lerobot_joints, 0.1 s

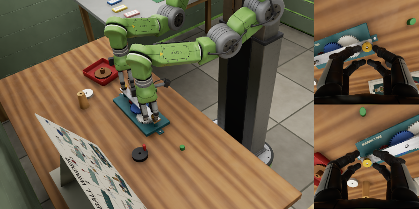R joints -14 -4 33 85 119 149 64, 466 -102 930, 0 0 -100, 37 93 0, 30, tips 18 -23 147, 18 23 147, -18 23 146, -18 -23 147. L joints -11 -11 60 55 48 -131 -50, 497 114 930, 0 0 -100, 33 95 0, 24, tips 20 20 147, 18 -20 146, -18 -9 143, -18 8 143. Torso joints 805. Base. Camera 903 921 1780, -36 -65 -67, -83 56 -10
{"right_j1.pos": -13.9, "right_j2.pos": -4.2, "right_j3.pos": 33.0, "right_j4.pos": 84.6, "right_j5.pos": 118.7, "right_j6.pos": 149.3, "right_j7.pos": 64.5, "right_grip.pos": 24, "right_thumb_x.pos": 18.2, "right_thumb_y.pos": -23.3, "right_thumb_z.pos": 146.7, "right_index_x.pos": 18.4, "right_index_y.pos": 22.9, "right_index_z.pos": 146.7, "right_middle_x.pos": -18.4, "right_middle_y.pos": 22.8, "right_middle_z.pos": 146.5, "right_ring_x.pos": -18.4, "right_ring_y.pos": -22.7, "right_ring_z.pos": 146.8, "left_j1.pos": -11.4, "left_j2.pos": -11.2, "left_j3.pos": 60.2, "left_j4.pos": 55.0, "left_j5.pos": 47.5, "left_j6.pos": -130.7, "left_j7.pos": -50.2, "left_grip.pos": 19, "left_thumb_x.pos": 20.0, "left_thumb_y.pos": 20.4, "left_thumb_z.pos": 147.2, "left_index_x.pos": 18.4, "left_index_y.pos": -20.1, "left_index_z.pos": 146.3, "left_middle_x.pos": -18.4, "left_middle_y.pos": -8.6, "left_middle_z.pos": 142.8, "left_ring_x.pos": -18.4, "left_ring_y.pos": 8.4, "left_ring_z.pos": 142.8, "t1.pos": 805.4, "forward.pos": 0.0, "left.pos": 0.0, "turn_left.pos": 0.0}

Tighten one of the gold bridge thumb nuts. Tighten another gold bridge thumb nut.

{"right_j1.pos": -13.9, "right_j2.pos": -5.6, "right_j3.pos": 37.8, "right_j4.pos": 83.0, "right_j5.pos": 114.6, "right_j6.pos": 154.2, "right_j7.pos": 60.1, "right_grip.pos": 25, "right_thumb_x.pos": 18.2, "right_thumb_y.pos": -23.7, "right_thumb_z.pos": 146.3, "right_index_x.pos": 18.4, "right_index_y.pos": 24.9, "right_index_z.pos": 146.7, "right_middle_x.pos": -18.4, "right_middle_y.pos": 24.8, "right_middle_z.pos": 146.5, "right_ring_x.pos": -18.4, "right_ring_y.pos": -24.7, "right_ring_z.pos": 146.8, "left_j1.pos": -11.3, "left_j2.pos": -9.2, "left_j3.pos": 57.1, "left_j4.pos": 60.0, "left_j5.pos": 52.4, "left_j6.pos": -137.7, "left_j7.pos": -45.5, "left_grip.pos": 25, "left_thumb_x.pos": 18.9, "left_thumb_y.pos": 22.6, "left_thumb_z.pos": 146.6, "left_index_x.pos": 18.4, "left_index_y.pos": -23.1, "left_index_z.pos": 146.3, "left_middle_x.pos": -18.4, "left_middle_y.pos": -19.0, "left_middle_z.pos": 145.3, "left_ring_x.pos": -18.4, "left_ring_y.pos": 18.8, "left_ring_z.pos": 145.4, "t1.pos": 810.7, "forward.pos": -0.2, "left.pos": 0.0, "turn_left.pos": 0.0}
